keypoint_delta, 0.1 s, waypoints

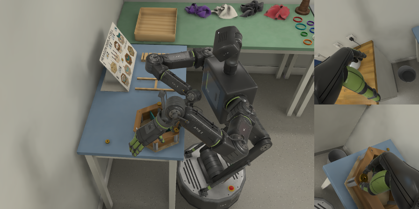R 63 1240 928, 0 100 0, -91 0 -41, 11, tips 13 28 125, 18 62 126, 7 45 69, -10 42 62, -22 41 56. L -64 920 618, 1 100 0, 97 -1 26, 96, tips 15 12 123, 21 -106 124, 4 -106 125, -13 -107 122, -28 -104 102. Base. Camera 2207, -2 75 67, 100 3 0

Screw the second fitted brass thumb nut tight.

R501500500490499496509499505t507519494i501482494m500500500r500500498l500500499 L501500501498501499498498499 B500500500
